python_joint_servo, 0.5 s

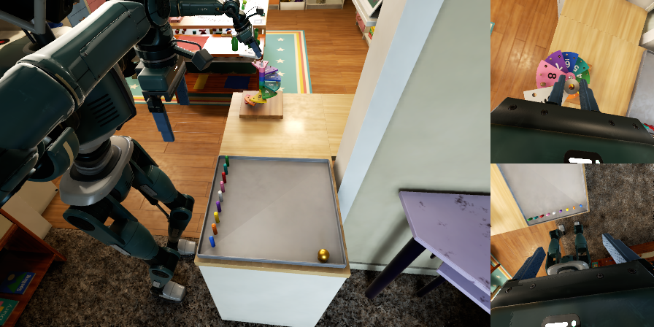R joints 129 38 -93 114 -53 97 -103, 332 -120 469, 0 0 -100, 0 -100 0, 110. L joints 90 93 -92 90 -91 59 3, 456 582 280, 49 4 -87, 10 -100 1, 27. Torso joints 455. Base. Camera 531 -546 801, -10 67 -74, 99 10 -4
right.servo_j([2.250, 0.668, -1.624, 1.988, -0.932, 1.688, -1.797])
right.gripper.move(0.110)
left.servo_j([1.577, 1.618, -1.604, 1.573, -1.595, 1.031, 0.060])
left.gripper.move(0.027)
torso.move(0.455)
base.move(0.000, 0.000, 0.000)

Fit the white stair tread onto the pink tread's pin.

left.servo_j([1.536, 1.555, -1.620, 1.499, -1.586, 0.973, 0.050])
left.gripper.move(0.001)
